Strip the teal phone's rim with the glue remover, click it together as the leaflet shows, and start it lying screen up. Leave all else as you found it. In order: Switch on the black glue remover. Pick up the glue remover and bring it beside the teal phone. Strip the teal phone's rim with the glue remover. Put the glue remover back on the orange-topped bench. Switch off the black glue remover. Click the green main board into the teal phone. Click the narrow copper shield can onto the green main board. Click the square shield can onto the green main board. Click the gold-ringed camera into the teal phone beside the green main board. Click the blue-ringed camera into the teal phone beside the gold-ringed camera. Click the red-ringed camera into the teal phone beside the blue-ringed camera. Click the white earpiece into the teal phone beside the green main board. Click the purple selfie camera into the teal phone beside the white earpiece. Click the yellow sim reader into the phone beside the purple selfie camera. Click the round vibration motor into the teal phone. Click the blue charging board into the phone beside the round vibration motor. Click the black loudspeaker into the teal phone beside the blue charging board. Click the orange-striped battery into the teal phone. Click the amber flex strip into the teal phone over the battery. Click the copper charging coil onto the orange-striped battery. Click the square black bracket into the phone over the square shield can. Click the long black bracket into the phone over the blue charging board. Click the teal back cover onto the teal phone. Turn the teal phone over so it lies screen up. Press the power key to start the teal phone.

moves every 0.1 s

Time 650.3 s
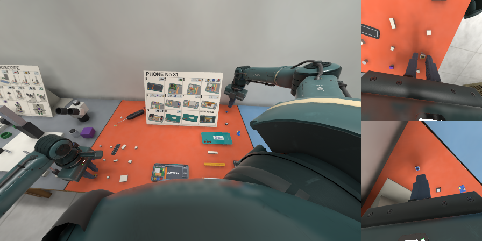C547 R577624396500600500574500432000e592543326 L407631295500600500494500400019e388580223 E466547

R496500513
R498500507
hold
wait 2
L499504499
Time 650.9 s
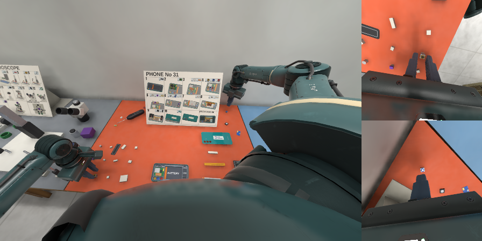C547 R576624399500600500574500432000e589544329 L407632295500600500494500400019e388580223 E466547

L498508498500499499500
L498512497
L499513499
L500511500
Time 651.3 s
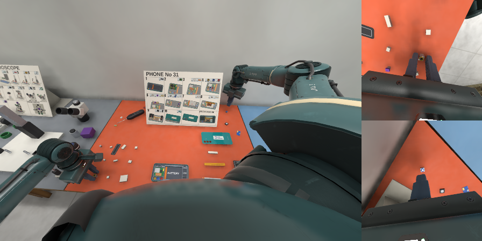C547 R576624399500600500574500432000e589544329 L406636295500600500495500400019e389582222 E466547

L501508500
L501505500
L500503500
L500502500
